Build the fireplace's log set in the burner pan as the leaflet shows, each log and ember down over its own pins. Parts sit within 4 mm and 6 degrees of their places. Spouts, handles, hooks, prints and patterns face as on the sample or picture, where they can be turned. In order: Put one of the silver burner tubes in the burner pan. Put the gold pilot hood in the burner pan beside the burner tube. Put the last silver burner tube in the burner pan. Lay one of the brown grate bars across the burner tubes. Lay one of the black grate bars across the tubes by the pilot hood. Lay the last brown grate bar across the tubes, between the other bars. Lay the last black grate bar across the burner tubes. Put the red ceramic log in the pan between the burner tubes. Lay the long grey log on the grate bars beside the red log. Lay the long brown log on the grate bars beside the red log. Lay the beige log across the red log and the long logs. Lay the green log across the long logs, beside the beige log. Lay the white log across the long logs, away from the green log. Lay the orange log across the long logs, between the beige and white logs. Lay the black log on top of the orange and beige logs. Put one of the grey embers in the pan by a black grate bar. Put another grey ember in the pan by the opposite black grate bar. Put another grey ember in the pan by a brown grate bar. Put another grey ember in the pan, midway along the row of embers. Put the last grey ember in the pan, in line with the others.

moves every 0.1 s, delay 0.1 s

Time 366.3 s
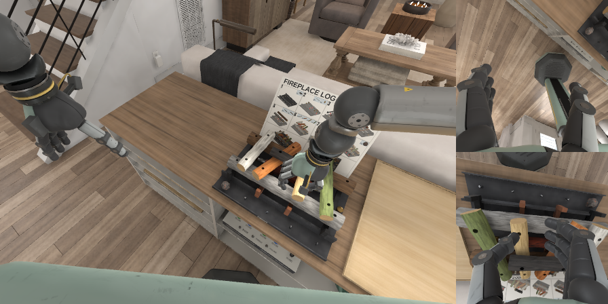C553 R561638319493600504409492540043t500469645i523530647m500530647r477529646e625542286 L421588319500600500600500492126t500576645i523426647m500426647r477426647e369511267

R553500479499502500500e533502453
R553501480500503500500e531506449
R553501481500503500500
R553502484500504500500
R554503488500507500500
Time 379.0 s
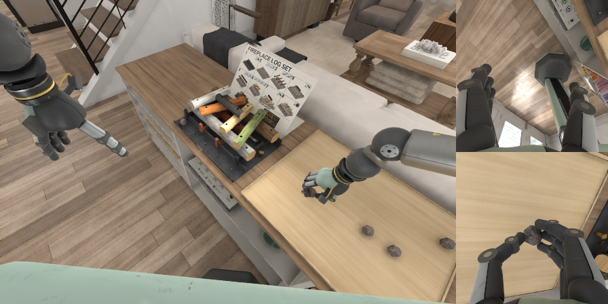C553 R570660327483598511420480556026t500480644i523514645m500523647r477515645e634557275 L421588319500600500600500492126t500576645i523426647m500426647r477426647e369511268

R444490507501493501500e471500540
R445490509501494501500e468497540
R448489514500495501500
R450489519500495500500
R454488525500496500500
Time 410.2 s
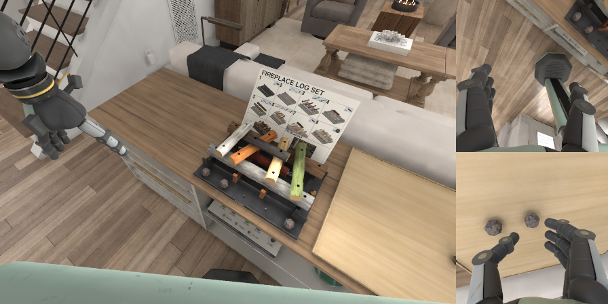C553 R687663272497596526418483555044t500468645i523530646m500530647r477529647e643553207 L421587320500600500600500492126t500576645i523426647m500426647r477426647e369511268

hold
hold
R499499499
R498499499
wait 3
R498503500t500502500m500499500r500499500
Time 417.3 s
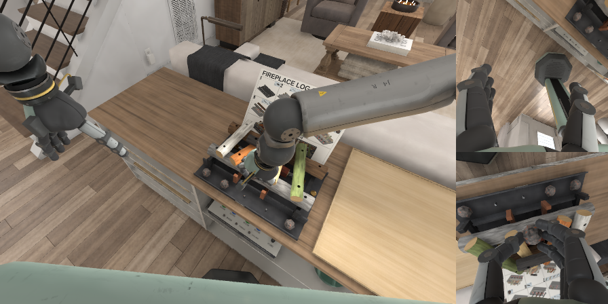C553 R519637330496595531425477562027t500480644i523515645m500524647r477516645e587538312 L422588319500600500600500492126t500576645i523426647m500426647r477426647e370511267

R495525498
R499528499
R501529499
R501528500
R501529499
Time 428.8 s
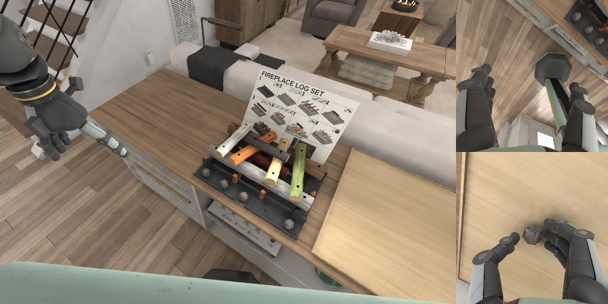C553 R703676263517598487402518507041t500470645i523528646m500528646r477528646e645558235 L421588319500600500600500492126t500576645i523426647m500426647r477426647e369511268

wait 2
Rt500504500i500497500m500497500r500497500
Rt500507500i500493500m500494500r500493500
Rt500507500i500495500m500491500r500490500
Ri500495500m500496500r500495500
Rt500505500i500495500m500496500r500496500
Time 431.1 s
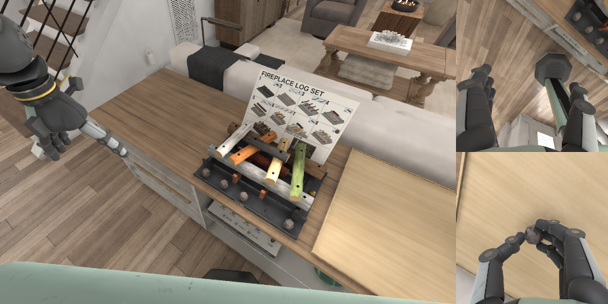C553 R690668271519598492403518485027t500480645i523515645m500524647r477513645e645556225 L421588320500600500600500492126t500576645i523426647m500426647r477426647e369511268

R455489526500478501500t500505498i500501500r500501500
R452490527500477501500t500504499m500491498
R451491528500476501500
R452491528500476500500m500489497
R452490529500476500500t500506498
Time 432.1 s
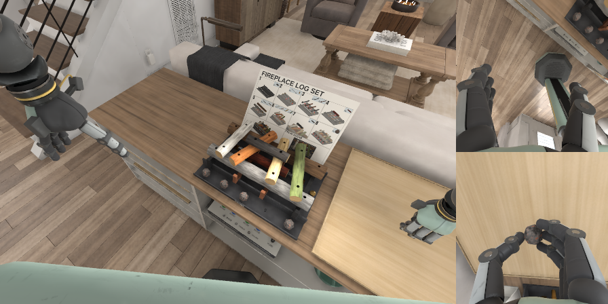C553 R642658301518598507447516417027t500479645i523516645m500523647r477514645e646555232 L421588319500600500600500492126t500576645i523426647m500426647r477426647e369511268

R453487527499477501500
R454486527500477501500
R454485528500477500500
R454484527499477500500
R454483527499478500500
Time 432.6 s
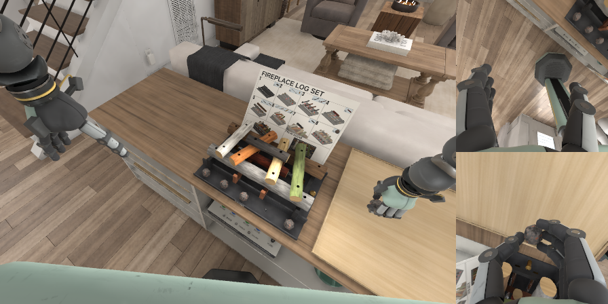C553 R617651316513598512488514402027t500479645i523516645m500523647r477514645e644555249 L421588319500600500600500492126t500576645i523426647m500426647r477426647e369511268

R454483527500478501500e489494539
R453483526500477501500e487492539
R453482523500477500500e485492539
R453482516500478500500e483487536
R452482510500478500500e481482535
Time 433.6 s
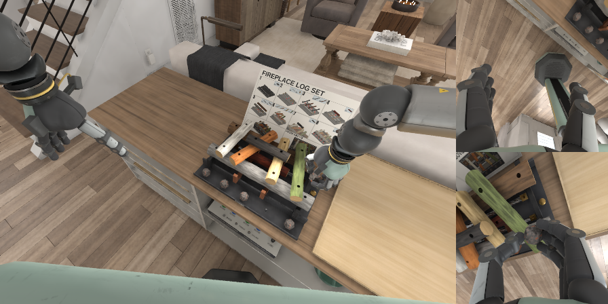C553 R564635327501599516563512423027t500479645i523516645m500523647r477514645e626539285 L421588319500600500600500492126t500576645i523426647m500426647r477426647e369511268

R448497482500481500500
R452501483500482500500
R458505485499484500500
R467510488499487500500e472503522
R475515491500491501500
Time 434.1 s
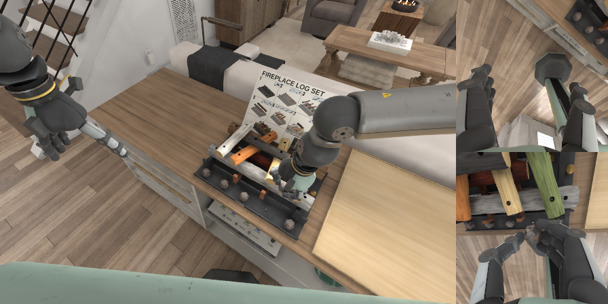C553 R540637319497599515584511447027t500479645i523516645m500523647r477514645e610538300 L422588319500600500600500492126t500576645i523426647m500426647r477426647e370511268

R485520493500494501500
R493525496
R498527498
R500528499
R502529499e500526501 Le502499502
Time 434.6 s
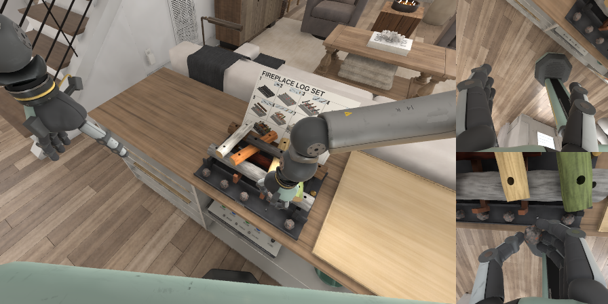C553 R535651317496599514587511451027t500479645i523516645m500523647r477514645e605548305 L422588319500600500600500492126t500576645i523426647m500426647r477426647e369511267

R501528500501500500500
R501527499
R501526499
R501523499
R500518499
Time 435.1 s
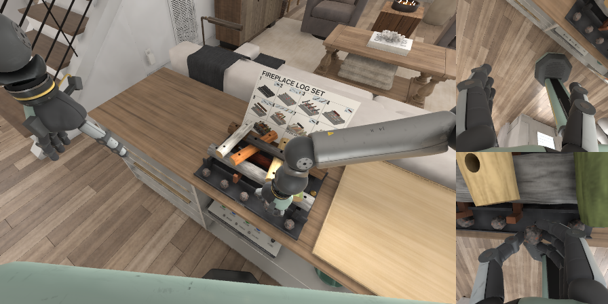C553 R535666317496599515587511451027t500479645i523516645m500523647r477514645e604559305 L422588319500600500600500492126t500576645i523426647m500426647r477426647e369511267

R501512499
R501507499
R501504499
hold
hold
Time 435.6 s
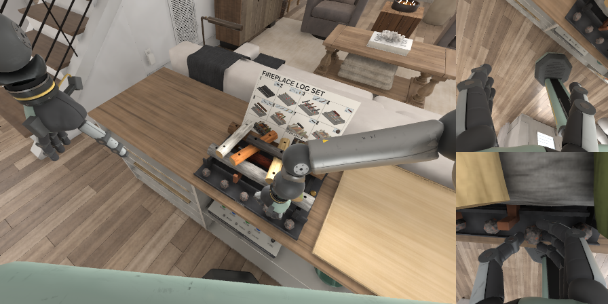C553 R535670317496599515587511451027t500479645i523516645m500523647r477514645e604562305 L422588319500600500600500492126t500576645i523426647m500426647r477426647e369511267

R500499499
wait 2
R501501499
R501503499500499500500
R501505500
R501506500
R501508499
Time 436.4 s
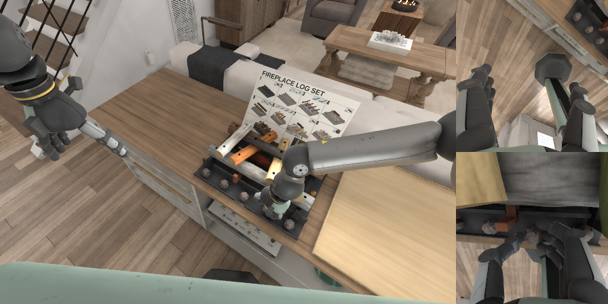C553 R536671317496599515587511452027t500479645i523516645m500523647r477514645e603563305 L422588319500600500600500492126t500576645i523426647m500426647r477426647e369511267

R501508499
R501509499
R500508499
R500506499
hold
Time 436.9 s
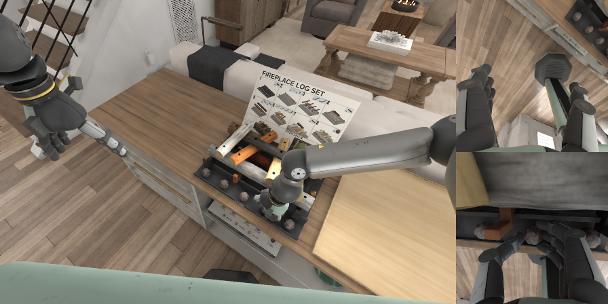C553 R535676317495599515587511452027t500479645i523516645m500523647r477514645e603566304 L422588319500600500600500492126t500576645i523426647m500426647r477426647e369511267

R501500499m500488496
R501500499
hold
hold
Rt500504499m500494498
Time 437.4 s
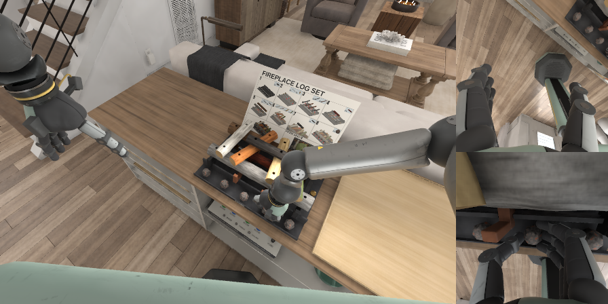C553 R536676317495599515587511452027t500478645i523516645m500523647r477514645e603566304 L422588319500600500600500492126t500576645i523426647m500426647r477426647e369511267

Rt500501500m500500501
Rt500499500i500501500m500501500
Rr500501500
Rt500498500i500502500m500500499r500502500
Ri500502500m500501500r500503500
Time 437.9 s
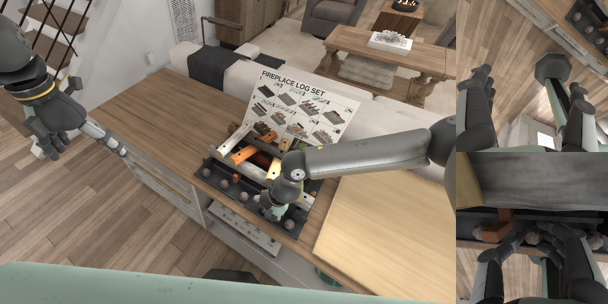C553 R536677317495599515587511452031t500477645i523517645m500525647r477515645e603566304 L422588319500600500600500492126t500576645i523426647m500426647r477426647e369511267

Rt500494500i500506501m500505500r500507501
Rt500491500i500510501m500507500r500515501
Rt500490500i500513501m500509500r500521501
Rt500491499i500512500m500508499r500522500
Ri500508500m500504499r500510500
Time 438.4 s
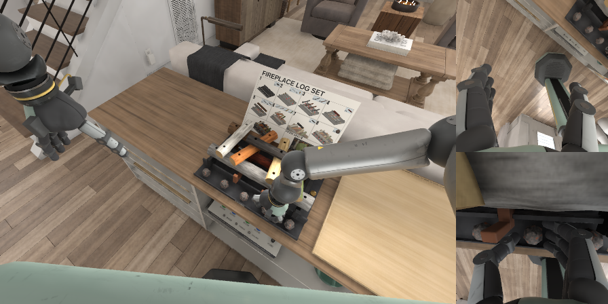C553 R536677317495599515587511452049t500467645i523530646m500534647r477534646e603566304 L422588319500600500600500492126t500576645i523426647m500426647r477426647e369511267

Ri500505500r500501500
Rt500498500
Rr500497500
R501498499
R501494499
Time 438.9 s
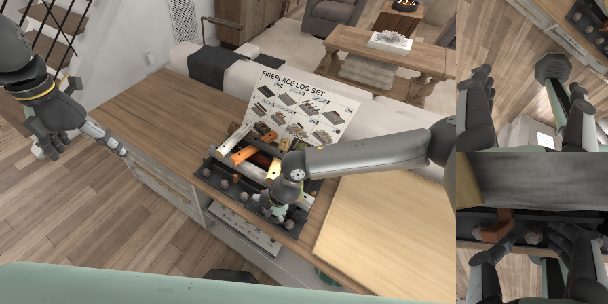C553 R536676317495599515587511452054t500464645i523534646m500535646r477535646e603566304 L422588319500600500600500492126t500576645i523426647m500426647r477426647e369511267

R501488499
R500481499
R500474499
R500466499
R500460499e502470502
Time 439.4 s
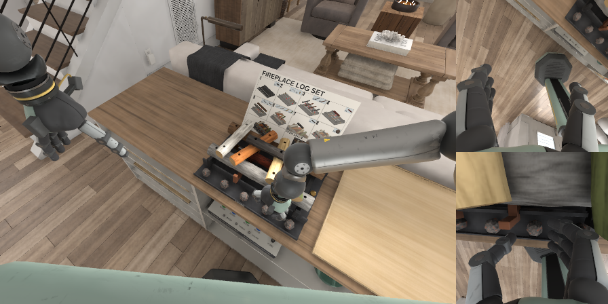C553 R536665317495599515587511452054t500464645i523534646m500535646r477535646e605559304 L422588319500600500600500492126t500576645i523426647m500426647r477426647e369511267

R501455499e503467501
R504455498499500499500
R510460498497500499500
R518466498496500499500
R527474497495500499500
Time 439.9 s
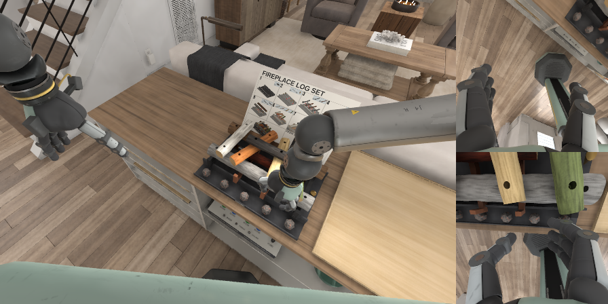C553 R540643317497599512587509451054t500464645i523534646m500535646r477535646e610543301 L422588319500600500600500492126t500576645i523426647m500426647r477426647e370511267

R536482495494500498500
R546490494493500498500
R552497493494500498500e533497467
R556501493496500499500e533500462
R556503493498500499500
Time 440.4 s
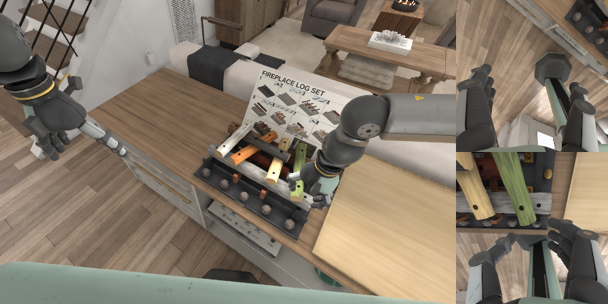C553 R564638314499600502587501451054t500464645i523534646m500535646r477535646e627540284 L421588319500600500600500492126t500576645i523426647m500426647r477426647e369511267

R556505493
R553506493
R549506493
R541506494
R531506495499500499500
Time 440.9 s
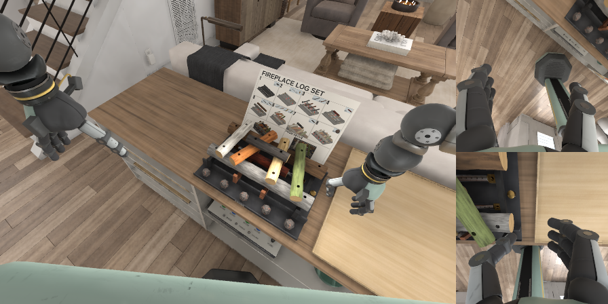C553 R593642311500600501587501451054t500464645i523534646m500535646r477535646e640546262 L421588319500600500600500492126t500576645i523426647m500426647r477426647e369511268

R522505497
R512503498
R506502499
hold
hold
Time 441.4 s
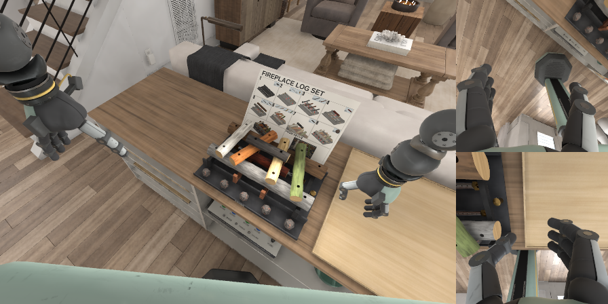C553 R598643310500600500587500451054t500464645i523534646m500535646r477535646e642547257 L421588319500600500600500492126t500576645i523426647m500426647r477426647e369511268

hold
hold
hold
hold
hold
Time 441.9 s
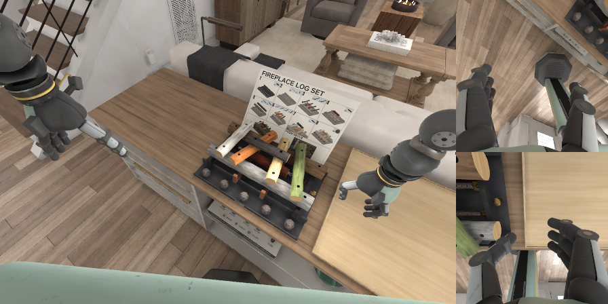C553 R598643310500600500587500451054t500464645i523534646m500535646r477535646e642547257 L421588319500600500600500492126t500576645i523426647m500426647r477426647e369511268

hold
hold
hold
hold
hold
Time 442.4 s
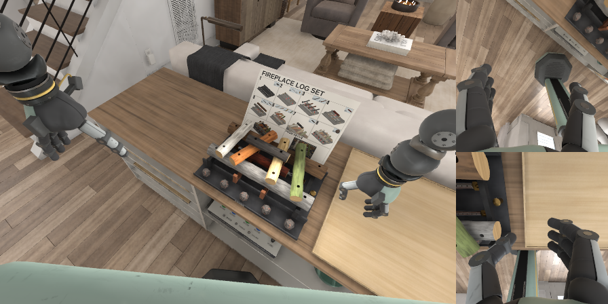C553 R598643310500600500587500451054t500464645i523534646m500535646r477535646e642547257 L421588319500600500600500492126t500576645i523426647m500426647r477426647e369511268

done
